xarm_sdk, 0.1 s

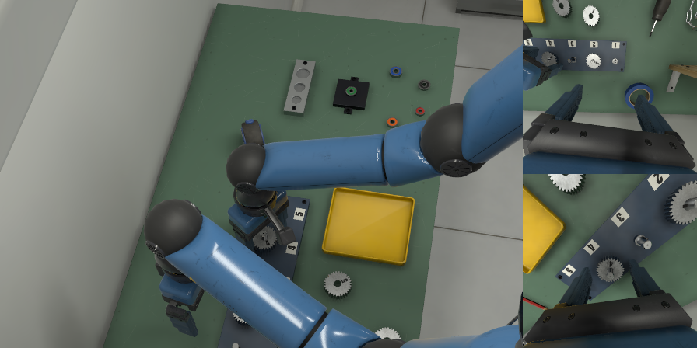R 536 -110 47, 0 0 -100, 42 91 0, 68. L 543 88 203, 0 0 -100, 0 100 0, 94. Camera 189 454 1315, 27 -46 -85, -93 -37 -9
right.set_servo_cartesian([535.5, -109.6, 46.9, 179.9, -0.1, 155.1])
right.set_gripper_position(615)
left.set_servo_cartesian([542.9, 88.2, 203.1, 180.0, 0.0, -180.0])
left.set_gripper_position(850)

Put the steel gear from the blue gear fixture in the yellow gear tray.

right.set_servo_cartesian([535.7, -109.7, 37.6, 180.0, -0.2, 155.1])
right.set_gripper_position(253)
left.set_servo_cartesian([542.7, 88.2, 203.2, 180.0, 0.0, -180.0])
